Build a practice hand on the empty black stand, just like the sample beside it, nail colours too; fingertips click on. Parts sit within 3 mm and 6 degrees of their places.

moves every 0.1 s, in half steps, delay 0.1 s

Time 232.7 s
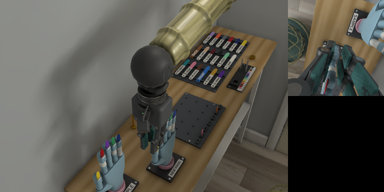C542 R503651375500600499416500554016e583572464

hold
hold
R500500500
R500504500
R502508501
R503510499
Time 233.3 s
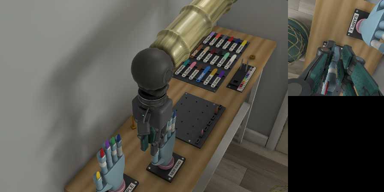C542 R503651375499600498416500554016e582573464

R501510498
R501510498
R502510501
R502510501
R502510501
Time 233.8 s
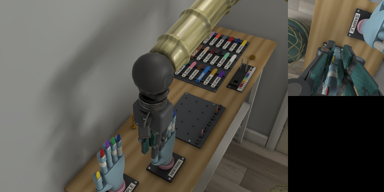C542 R504654375499600498416500554016e582574464

R503510499
R502508501
R500504500
hold
hold
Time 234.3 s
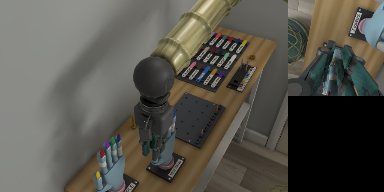C542 R504657375499600498416500554016e582574464

hold
R502500501500500500484
hold
hold
hold
hold
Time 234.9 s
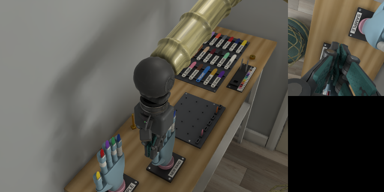C542 R504657375499600499416500554002e582574465

hold
R500498500500500500510
R500498500500500500507
hold
hold
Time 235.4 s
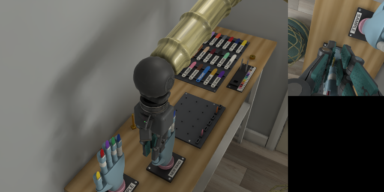C542 R504656375499600498416500554013e582574465

hold
hold
R500486500500500500503e501498503
R500466500e504492501
R500440500e511480498
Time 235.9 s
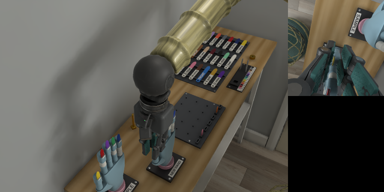C542 R504654375499600498416500554016e582574465

R502422501e518470498
R510416512497500503500e529468521
R519422530491500507500e539472550
R531446556481500510500e554486592
R540472567476500513500e564502618
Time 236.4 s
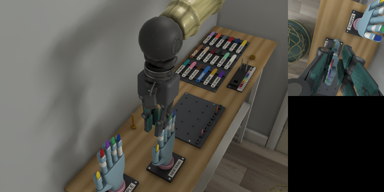C542 R507635379495600494416499554016e588567470

R535496557481500512500e551514601
R521510535488500509500e532518565
R508510513495500502500
R503504503
R502500501
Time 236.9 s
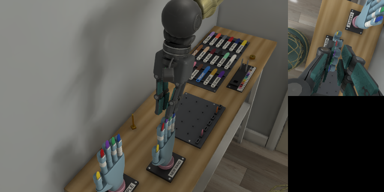C542 R513634390488597481416500554016e599569491

hold
hold
R498504499
R500508500
R500512500
R500512500
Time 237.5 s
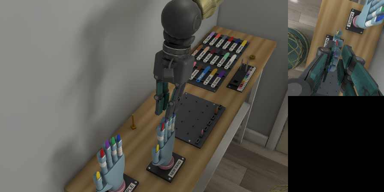C542 R513635390488598481416500554016e599569491

R500510500
R502510501
R502510501
R500510500
R501510498
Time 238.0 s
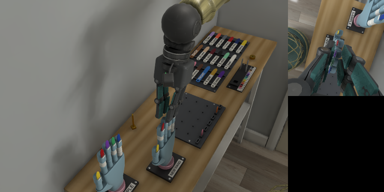C542 R513638390488598482416500554016e599570491

R501508498
R500504500
hold
hold
hold
R501500498500500500484
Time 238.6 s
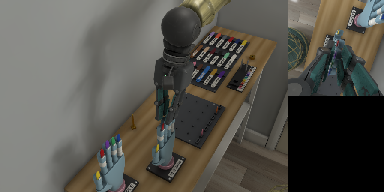C542 R513640390488598481416500554016e599570491

hold
hold
hold
hold
hold
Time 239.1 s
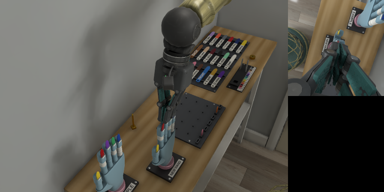C542 R513640390488598481416500554002e598570491

hold
hold
R502500501500500500510
R502500501500500500507
R500500500
hold
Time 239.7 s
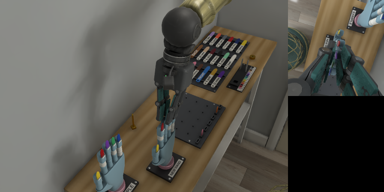C542 R513640390488598481416500554016e599570491

hold
hold
hold
R500484500500500500503
R501470503497500501500e507498509
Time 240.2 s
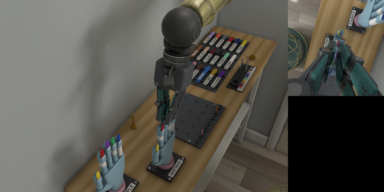C542 R513640390488598481416500554013e599570491

R511468517486500510500e529514549
R518480532474500518500e550532586
R521502535473500516500
R515518524479500512500
R506520508489500507500
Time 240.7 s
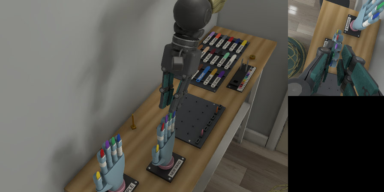C542 R516635395479592468416500554016e607575505

hold
hold
hold
hold
hold
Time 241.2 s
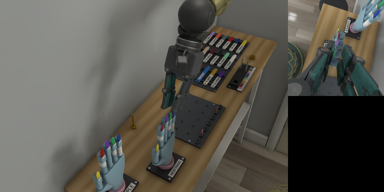C542 R517637396476590463416500554016e609578509

R500504500
R500508500
R500510500
R500510500
R500510500
R500510500
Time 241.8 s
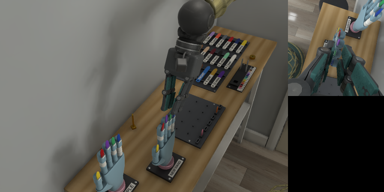C542 R517639396476590463416500554016e609579509

R500510500
R500510500
R500510500
R500510500e497510503
hold
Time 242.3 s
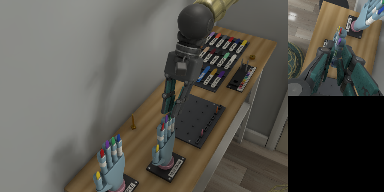C542 R517642396476590463416500554016e608579509

hold
hold
hold
R500500500500500500484
hold
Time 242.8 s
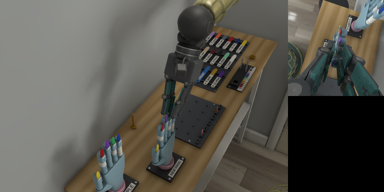C542 R517643396476590463416500554016e608580510

hold
hold
hold
hold
hold
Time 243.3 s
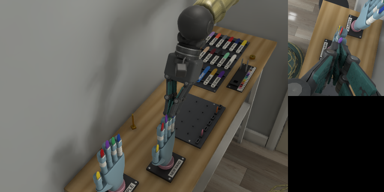C542 R517643396476590463416500554002e608580510

hold
hold
hold
hold
R500500500500500500510
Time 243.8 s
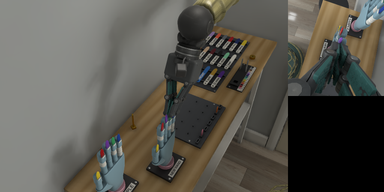C542 R517643396476590463416500554002e608580510

R500500500500500500507
hold
hold
hold
hold
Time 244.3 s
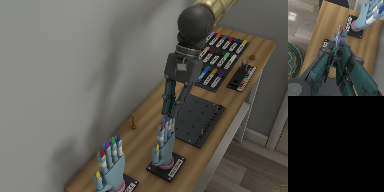C542 R517643396476590463416500554013e608580510

hold
R500482500500500500540
R501466498501502498540
R504464495503518497540
R505474487506536496540e513430462
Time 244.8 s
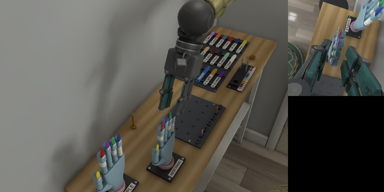C542 R517638396476590464417501556044e609578509

R507482481506550494540e511416445
R507490479507556492540e510410431
R507496479508558490522e509412422
R509498480506556489500e506420419
R509498480504556489500e504430418
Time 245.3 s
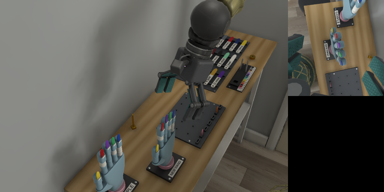C542 R519635392470594484453500588112e612557494

R509498480503558491500e502438418
R509500480504558489500e502448418
R507498479502558488500e499456421
R507500479500556489500e497464427
R509504480498556489500e497470431
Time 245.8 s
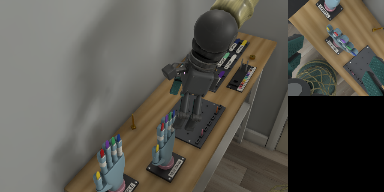C542 R521635386475597502506500600112e613541472

R509510480498556489500e493478436
R509514480497552490500e492484444
R505512485496542492500e493490459
R503508491498530495500e495494473
R504506495499514497500e497498486
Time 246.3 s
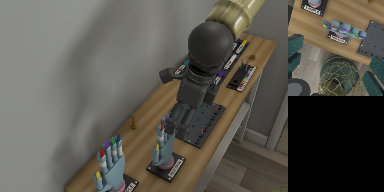C542 R524638382486599508551500586112e611535456

hold
hold
R500498500500500500500
hold
hold
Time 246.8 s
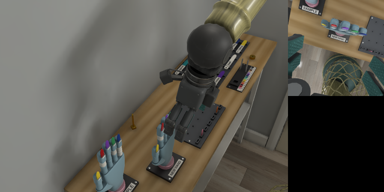C542 R524638381487599509554500584112e611535454

hold
hold
hold
hold
hold
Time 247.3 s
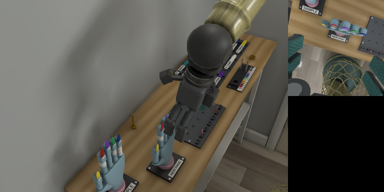C542 R524638381487599509554500584112e611535454

hold
hold
hold
hold
hold
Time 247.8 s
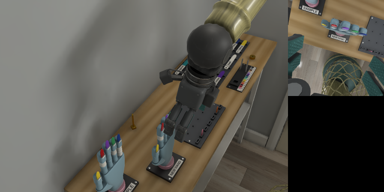C542 R524638381487599509554500584112e611535454

done
